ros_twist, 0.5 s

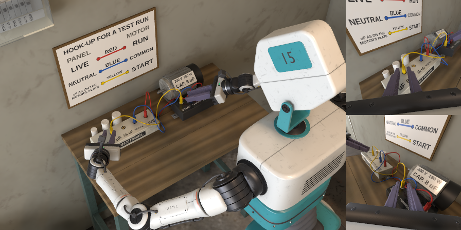R 654 -106 96, 68 56 -48, 63 -77 0, 24. L 699 270 89, 70 -61 -37, -66 -75 0, 24. Camera -443 808 1545, 54 -40 -74, -62 -79 -2

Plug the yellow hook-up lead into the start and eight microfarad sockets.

right_twist: {linear: {x: -0.079, y: -0.065, z: 0.118}, angular: {x: -0.01, y: 0.00, z: 0.00}}
right_gripper: {position: 0.024}
left_twist: {linear: {x: -0.084, y: 0.072, z: 0.106}, angular: {x: 0.00, y: 0.01, z: 0.01}}
left_gripper: {position: 0.024}
